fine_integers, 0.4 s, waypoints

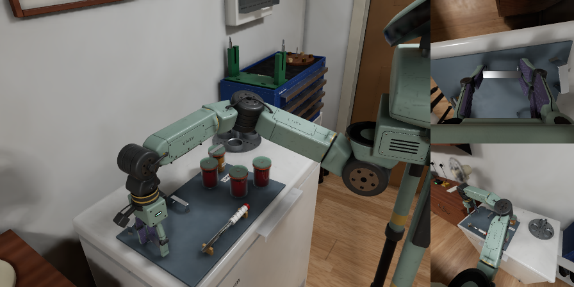R 686 340 31, 0 0 -100, 94 -34 0, 63. Base. Camera 256 806 659, 40 -77 -50, -90 -43 -6
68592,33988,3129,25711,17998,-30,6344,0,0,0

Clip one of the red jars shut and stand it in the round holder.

67028,30663,6660,26422,17001,-23,5352,-5,11,0
